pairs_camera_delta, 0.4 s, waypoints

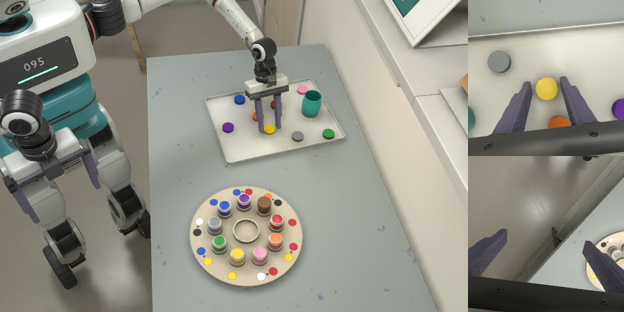R -357 90 967, -1 63 78, 79 -48 39, 128. L 117 -97 1490, 11 84 53, -94 26 -22, 48. Camera 1123, 1 -63 -78

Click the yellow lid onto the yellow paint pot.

R: position x=+0 y=+0 z=+0 rotation rx=+0.0 ry=+0.1 rz=+0.1 | L: position x=+0 y=+3 z=+4 rotation rx=+0.1 ry=+0.0 rz=+0.0 grip=-15
